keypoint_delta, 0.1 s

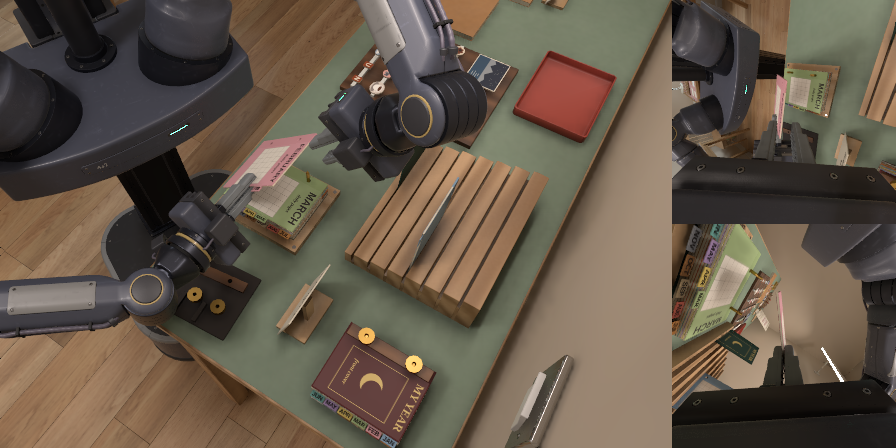R -140 694 462, 54 1 84, -54 -76 36, 2. L -20 590 448, -55 75 35, 64 66 -40, 18. Base. Camera 1654, -1 87 49, 100 1 0

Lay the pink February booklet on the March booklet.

R497508503496505502505508497 L515480503528517483522527486 B500500500
